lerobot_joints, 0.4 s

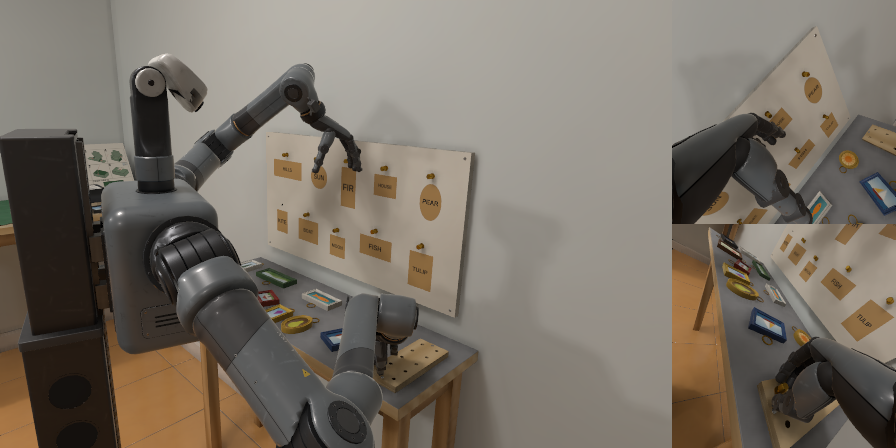R joints 16 60 -37 128 61 -51 -8, 473 -112 34, 6 8 -99, 48 87 10, 16, tips 16 31 123, 25 64 125, 6 64 125, -13 40 66. L joints 86 77 -39 103 -95 99 -136, 502 169 435, 0 0 -100, -100 0 0, 96, tips 17 13 122, 29 -106 123, 6 -107 125, -18 -107 121. Torso joints 536. Base. Camera -36 -843 596, 45 85 -26, 89 -46 2
{"right_j1.pos": 16.4, "right_j2.pos": 59.8, "right_j3.pos": -36.6, "right_j4.pos": 128.1, "right_j5.pos": 61.3, "right_j6.pos": -51.5, "right_j7.pos": -7.8, "right_grip.pos": 17, "right_thumb_x.pos": 16.1, "right_thumb_y.pos": 31.0, "right_thumb_z.pos": 123.3, "right_index_x.pos": 25.0, "right_index_y.pos": 63.7, "right_index_z.pos": 125.0, "right_middle_x.pos": 5.6, "right_middle_y.pos": 63.7, "right_middle_z.pos": 124.6, "right_ring_x.pos": -13.1, "right_ring_y.pos": 40.4, "right_ring_z.pos": 66.4, "left_j1.pos": 85.7, "left_j2.pos": 77.2, "left_j3.pos": -38.9, "left_j4.pos": 103.0, "left_j5.pos": -95.4, "left_j6.pos": 98.6, "left_j7.pos": -135.6, "left_grip.pos": 100, "left_thumb_x.pos": 16.9, "left_thumb_y.pos": 12.7, "left_thumb_z.pos": 122.0, "left_index_x.pos": 29.1, "left_index_y.pos": -106.0, "left_index_z.pos": 123.5, "left_middle_x.pos": 5.6, "left_middle_y.pos": -106.9, "left_middle_z.pos": 124.6, "left_ring_x.pos": -18.0, "left_ring_y.pos": -107.0, "left_ring_z.pos": 121.0, "t1.pos": 536.2, "forward.pos": 0.0, "left.pos": 0.0, "turn_left.pos": 0.0}

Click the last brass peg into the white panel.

{"right_j1.pos": 15.9, "right_j2.pos": 60.9, "right_j3.pos": -35.4, "right_j4.pos": 129.6, "right_j5.pos": 62.3, "right_j6.pos": -51.8, "right_j7.pos": -7.2, "right_grip.pos": 5, "right_thumb_x.pos": 17.0, "right_thumb_y.pos": 35.7, "right_thumb_z.pos": 123.5, "right_index_x.pos": 23.8, "right_index_y.pos": 55.3, "right_index_z.pos": 124.6, "right_middle_x.pos": 5.6, "right_middle_y.pos": 57.2, "right_middle_z.pos": 124.7, "right_ring_x.pos": -13.2, "right_ring_y.pos": 40.4, "right_ring_z.pos": 66.5, "left_j1.pos": 85.7, "left_j2.pos": 77.2, "left_j3.pos": -38.9, "left_j4.pos": 102.8, "left_j5.pos": -95.4, "left_j6.pos": 98.6, "left_j7.pos": -135.7, "left_grip.pos": 100, "left_thumb_x.pos": 16.9, "left_thumb_y.pos": 12.7, "left_thumb_z.pos": 122.0, "left_index_x.pos": 29.1, "left_index_y.pos": -106.0, "left_index_z.pos": 123.5, "left_middle_x.pos": 5.6, "left_middle_y.pos": -106.9, "left_middle_z.pos": 124.6, "left_ring_x.pos": -18.0, "left_ring_y.pos": -107.0, "left_ring_z.pos": 121.0, "t1.pos": 536.1, "forward.pos": 0.0, "left.pos": 0.0, "turn_left.pos": 0.0}
